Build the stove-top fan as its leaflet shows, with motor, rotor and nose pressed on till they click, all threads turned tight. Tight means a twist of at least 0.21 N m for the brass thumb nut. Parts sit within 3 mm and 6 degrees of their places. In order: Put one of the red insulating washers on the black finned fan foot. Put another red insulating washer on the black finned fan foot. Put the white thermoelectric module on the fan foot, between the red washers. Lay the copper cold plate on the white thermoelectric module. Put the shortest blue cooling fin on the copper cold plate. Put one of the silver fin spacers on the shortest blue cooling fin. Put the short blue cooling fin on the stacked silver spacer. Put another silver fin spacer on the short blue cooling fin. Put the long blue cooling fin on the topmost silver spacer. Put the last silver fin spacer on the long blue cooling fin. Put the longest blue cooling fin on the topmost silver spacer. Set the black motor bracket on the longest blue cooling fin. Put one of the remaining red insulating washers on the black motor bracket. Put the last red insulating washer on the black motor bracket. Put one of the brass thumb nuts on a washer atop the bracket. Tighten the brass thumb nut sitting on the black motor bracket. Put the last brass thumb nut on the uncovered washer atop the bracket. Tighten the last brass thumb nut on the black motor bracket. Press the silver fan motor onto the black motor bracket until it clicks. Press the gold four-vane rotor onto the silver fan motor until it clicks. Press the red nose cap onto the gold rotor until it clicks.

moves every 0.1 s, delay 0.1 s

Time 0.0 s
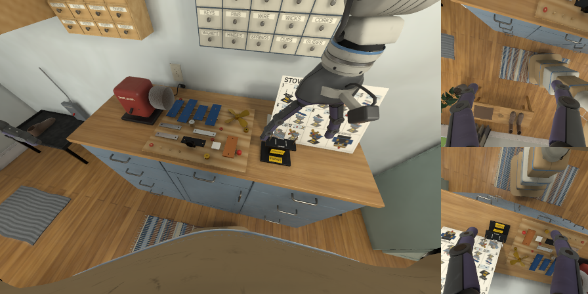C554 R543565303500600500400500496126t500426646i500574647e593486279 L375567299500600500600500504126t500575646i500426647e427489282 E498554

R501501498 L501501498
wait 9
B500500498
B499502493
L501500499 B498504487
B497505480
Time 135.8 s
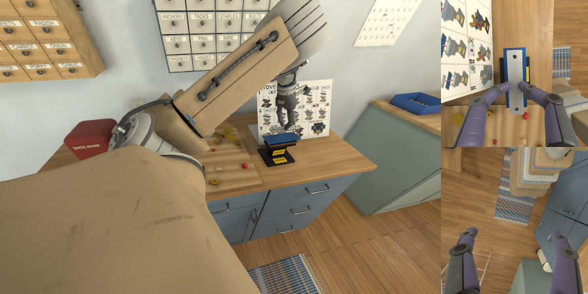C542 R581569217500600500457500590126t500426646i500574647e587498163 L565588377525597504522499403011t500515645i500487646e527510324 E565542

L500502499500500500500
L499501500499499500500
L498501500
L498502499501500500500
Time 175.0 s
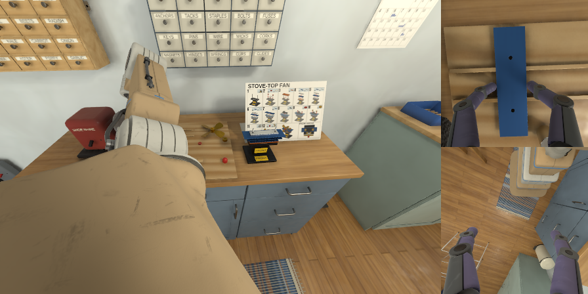C542 R582569217500600500457500590126t500426646i500574647e588498163 L415625416499597526600500507053t500530646i500460646e448531360 E565542

Lt500495500
Lt500498499i500503500
Lt500495498i500510499
hold
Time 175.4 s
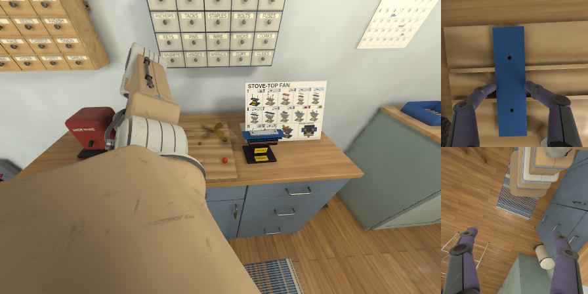C542 R582569217500600500457500590126t500426646i500574647e588498163 L415625416499597526600499507049t500526646i500460647e448531360 E565542

Lt500495499i500509499
Lt500495499i500509499
L500502499500500500500t500495499i500509499
Lt500494499i500510499
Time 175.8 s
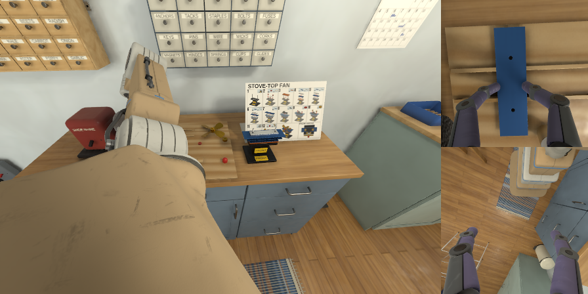C542 R582569217500600500457500590126t500426646i500574647e588498163 L415625417498597526600500507038t500521645i500467646e448531360 E565542

Li500511499
Lt500493498i500513498
Lt500492497i500514497
Lt500491497i500515497
L500500499500501500500t500490497i500517497
L501495500500502500500t500489496i500518496
L502489502500503501500t500488496i500519495
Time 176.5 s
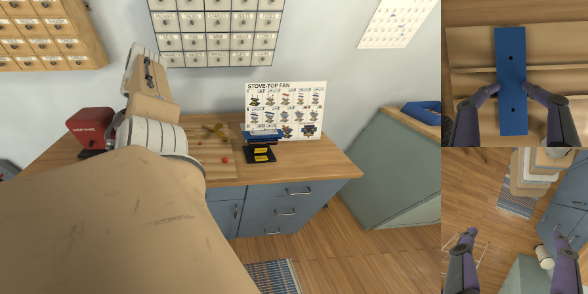C542 R582569217500600500457500590126t500426646i500574647e588498163 L415625417498597526600500507037t500521645i500467646e448531360 E565542

L502485503500504501500i500519495
L503484503500506501500t500493498i500511498
L504483503500507501500t500492497i500514497
L506482503500507502500t500490497i500516496
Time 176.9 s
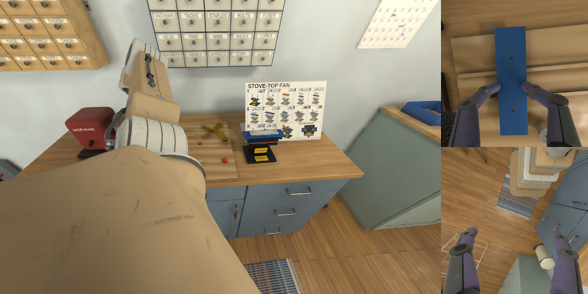C542 R582569217500600500457500590126t500426646i500574647e588498163 L416620418498597526600501502037t500521645i500467646e449528360 E565542

L509481502500507502500t500488496i500519495
L519478501500507501500t500486495i500521494
L534478497500506499500i500523494
L548480492499506498500
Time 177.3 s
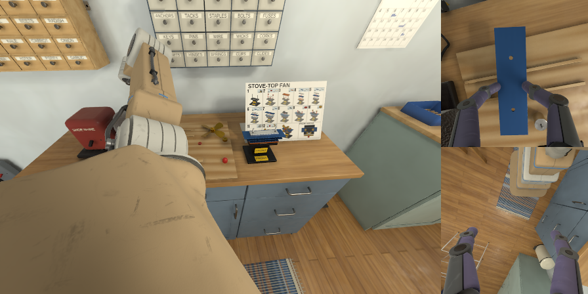C542 R582569217500600500457500590126t500426646i500574647e588498163 L421611420499597526599504490037t500521645i500467646e454523360 E565542

L556484486498507497500
L561487481497508496500e540475491
L563490478497509496500e540477488
L561492477497510496500e539482487
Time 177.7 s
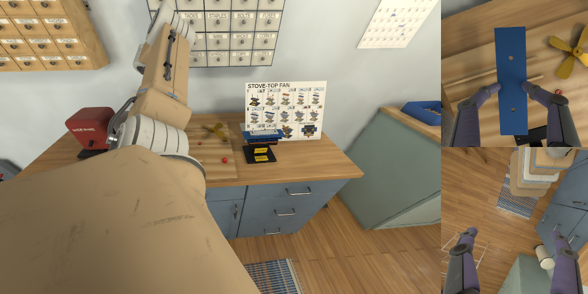C542 R582569217500600500457500591126t500426646i500574647e588498163 L445603415505597524598500479037t500521645i500468646e472512358 E565542

L561492476497511497500e538484485
L563491476497513497500
L561490477498515498500
L561488477499518498500
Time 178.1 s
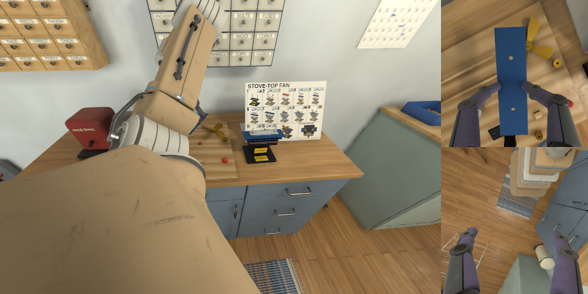C542 R582569217500600500457500590126t500426646i500574647e588498163 L472599405512597519593495463037t500521645i500468646e490505351 E565542

L561486477499520499500
L560485477500521500500
L560485478501523500500e526490472
L560484478502525500500
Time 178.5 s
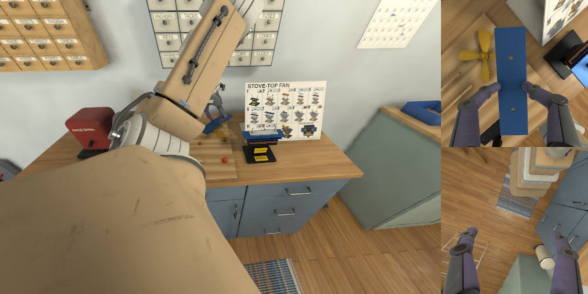C542 R582569217500600500457500590126t500426646i500574647e587498163 L495594397517597515581495441037t500521645i500468646e505501340 E565542

L561481478502528500500
L561481478503530501500
L561482479503531501500
L553488481502529499500
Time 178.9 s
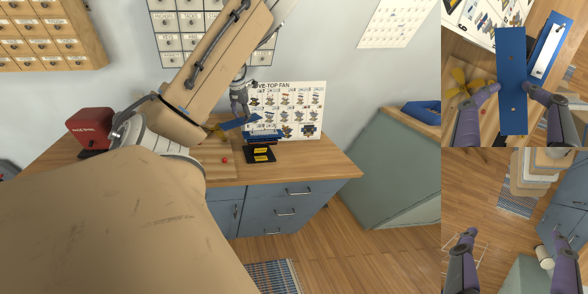C542 R582569217500600500457500590126t500426646i500574647e587498163 L526586387521597510547499412037t500521645i500468646e515499329 E565542

L541496485501525497500
L525504490500517497500
L511508495500509498500
L501508498
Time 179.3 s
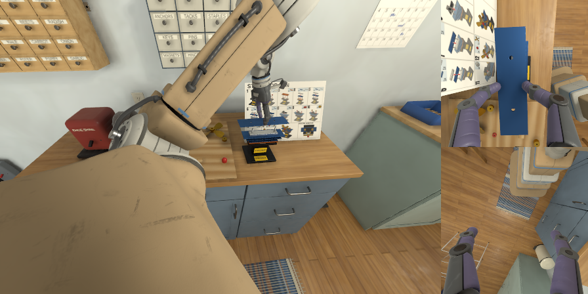C542 R582569217500600500457500590126t500426646i500574647e587498163 L543583381524597504515500401037t500521645i500468647e519501326 E565542

hold
hold
L499500499
hold
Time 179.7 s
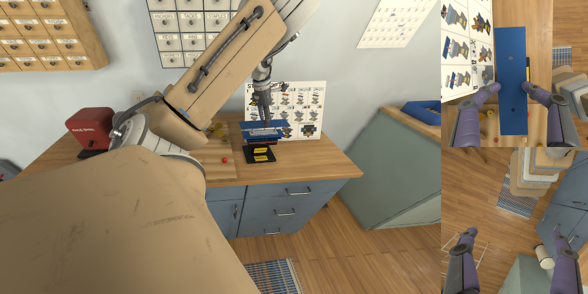C542 R582569217500600500457500590126t500426646i500574647e587498163 L545586380526597503510500400037t500521645i500468647e520502326 E565542

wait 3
L499501498
L500502496
L500504495
L500504495
L500504495
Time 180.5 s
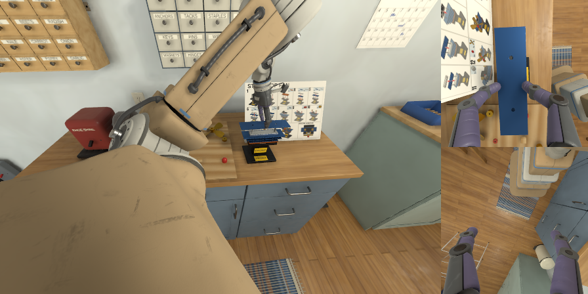C542 R582569217500600500457500590126t500426646i500574647e587498163 L545587380526597503510500401037t500521645i500468647e520502326 E565542

L500505496e500499499
L500505498
L499503499
L498502499
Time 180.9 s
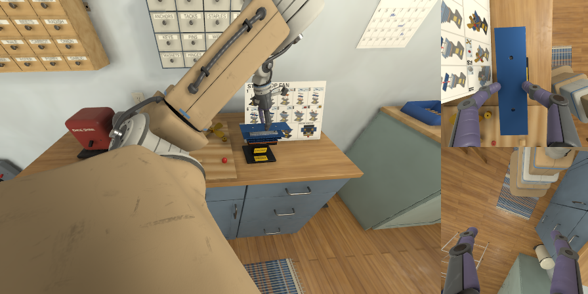C542 R582569217500600500457500590126t500426646i500574647e587498163 L545589379526597503510500400037t500521645i500468647e521502326 E565542

L498501499500499499500
L499501498
L499501497501501500500
L500501497
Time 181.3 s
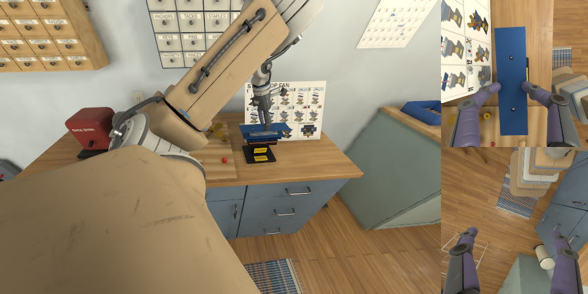C542 R582569217500600500457500590126t500426646i500574647e587498163 L545589379526596503511500401037t500521645i500468647e521503326 E565542

L500501498
L501501499
L500501499500499500500
L499501500
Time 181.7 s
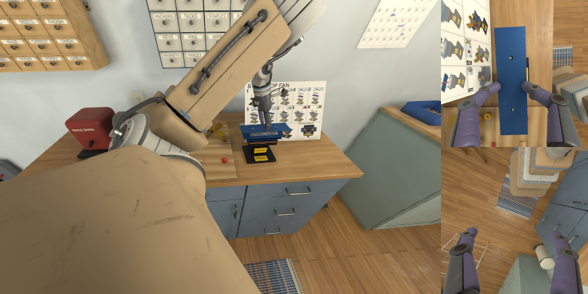C542 R582569217500600500457500590126t500426646i500574647e587498163 L546590379526596503510501400037t500521645i500467647e522503325 E565542

L498501500500501500500
L498502499
L499503498
L499503498
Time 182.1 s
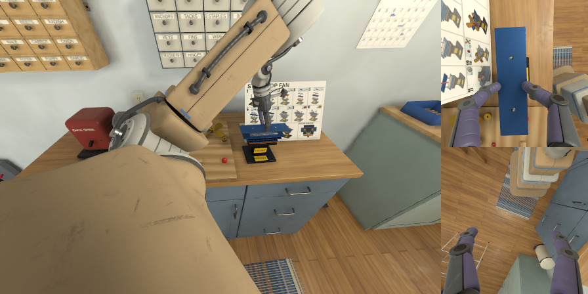C542 R582569217500600500457500590126t500426646i500574647e587498163 L545590379526597503510500400037t500521645i500468647e521503326 E565542

hold
hold
L499500498500499500500
hold
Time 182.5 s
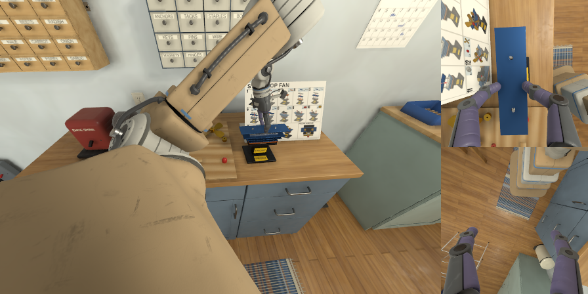C542 R582569217500600500457500590126t500426646i500574647e587498163 L545591379526597503509501400037t500521645i500468647e522504326 E565542

hold
L500505499
L499510499
L499511499
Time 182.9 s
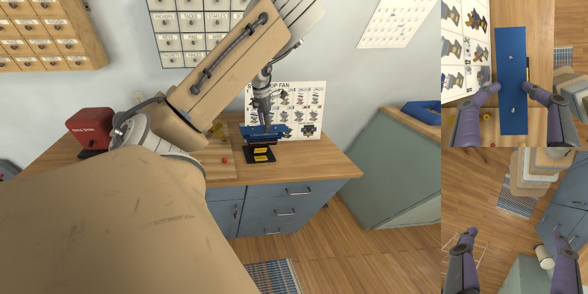C542 R582569217500600500457500590126t500426646i500574647e587498163 L546592379526597503510500401037t500521645i500468647e522504326 E565542

L499508499
L499504498
hold
hold
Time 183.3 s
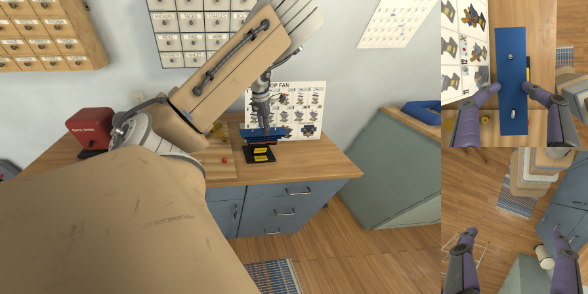C542 R582569217500600500457500590126t500426646i500574647e587498163 L545595379526597503510500401037t500521645i500468647e523506326 E565542

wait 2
Lt500488495i500520494
L499500499t500498498i500512497
L499499499t500509500i500502499
L499497499t500513501i500498500
L499491498500499500500t500513501i500496500
L497484498499495500500t500507501i500496501
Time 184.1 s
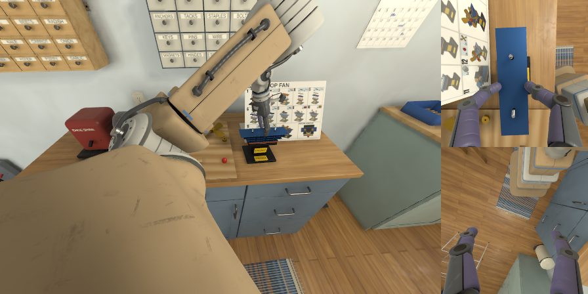C542 R582569217500600500457500590126t500426646i500574647e587498163 L545595379526597503510500401041t500526645i500469646e523506326 E565542

L490479497496486501500t500502500i500498500
L481478497493477502500
L469485496491470503500e483481499
L459493495490465503500
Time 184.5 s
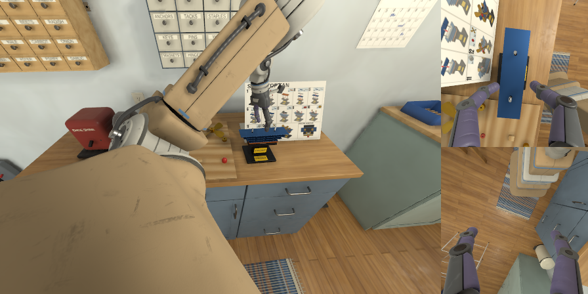C542 R582569217500600500457500590126t500426646i500574647e587498163 L543587378524597503525497403054t500535646i500465646e519500325 E565542

L453500495491464504500
L450505494491464504500
L449508493492464505500
L449509493492464505500
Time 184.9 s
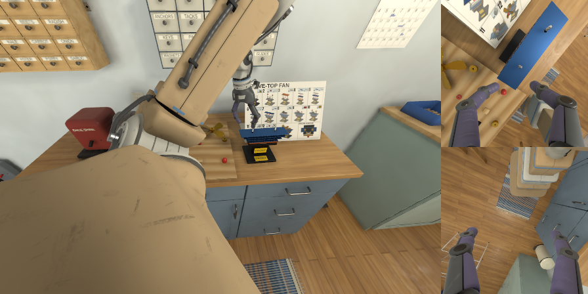C542 R582569217500600500457500590126t500426646i500574647e587498163 L522585377519598500574486435053t500535646i500465646e513494325 E565542

L450510492493464505500e486494506
L451510491494463505500
L452510490495463505500
L453510489496463505500
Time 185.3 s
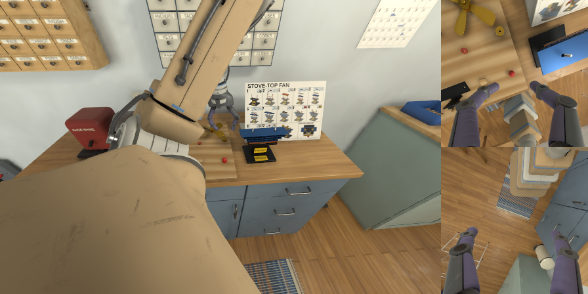C542 R582569217500600500457500590126t500426646i500574647e587498163 L501589373513599498598487485053t500535646i500465646e508492328 E565542

L454511489497464504500
L454512488497464504500
L455513487497464504500
L455513487498463504500e483500512
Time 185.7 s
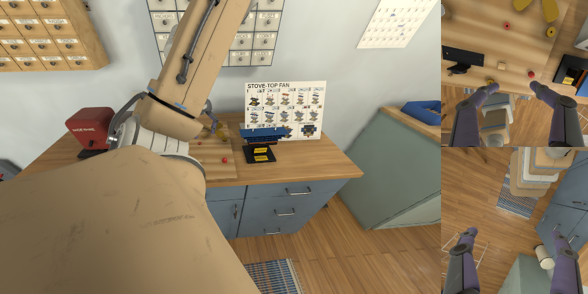C542 R582569217500600500457500590126t500426646i500574647e587498163 L483593370509600499594492534053t500535646i500465646e502492333 E565542

L456513486499463504500e481500512
L458514485500464503500
L458516485500463503500
L461517486500464503500
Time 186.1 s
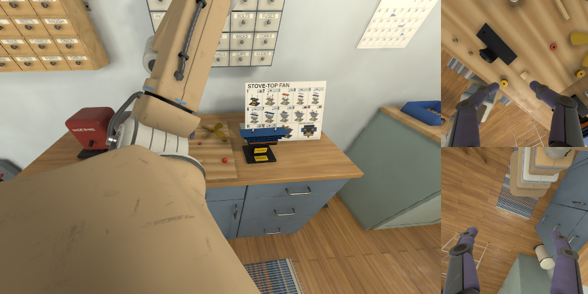C542 R582569217500600500457500590126t500426646i500574647e587498163 L461599363504600500555497583053t500535646i500465646e493493340 E565542

L467519488500466503500
L475520490500469502500
L484517493500476502500
L493512497499485501500
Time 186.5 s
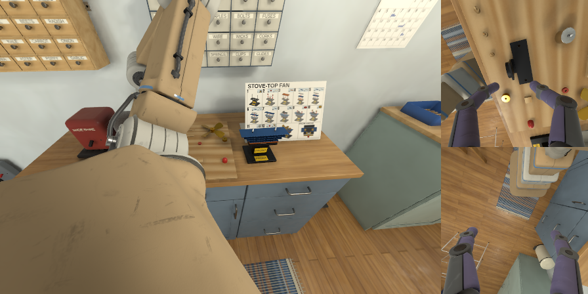C542 R582569217500600500457500590126t500426646i500574647e588498163 L447607358501600501506499600053t500535646i500465646e483498348 E565542

L498507498
L499503498500498500500e499498499
Le501496497
hold
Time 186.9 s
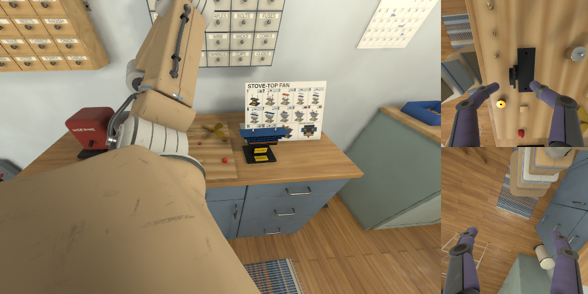C542 R582569217500600500457500591126t500426646i500574647e588498163 L445611358500600500492500600053t500535646i500465646e481500350 E565542

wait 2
L500501499
hold
L500501499
L500501500
hold
